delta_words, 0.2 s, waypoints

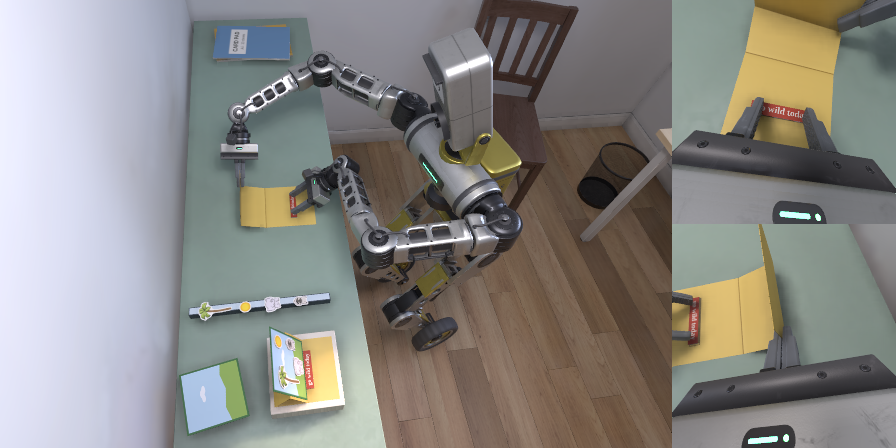R -231 1103 877, 3 71 -71, -99 -8 -12, 0. L -62 1122 826, -70 70 -8, -12 0 99, 56. Base. Camera 1142, 5 83 56, 100 -6 0

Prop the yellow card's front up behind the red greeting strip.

R right 11 up 21 away 1 tipnear 1 tipleft 5 L down 2 tipaway 0 B500500500
